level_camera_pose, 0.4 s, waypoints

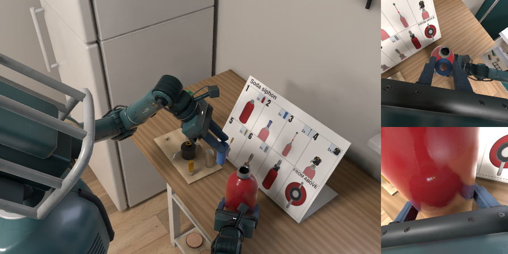R 146 1010 756, 26 32 91, 96 -1 -27, 92. L 80 751 765, 67 73 -13, -19 0 -98, 34. Base. Camera 1075, 0 67 74, 100 0 0
R537753439526532591596499473092 L520688441567573487481500402034 B500500500

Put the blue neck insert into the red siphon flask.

R537753439526532591596499473080 L534691438567573487481500402023
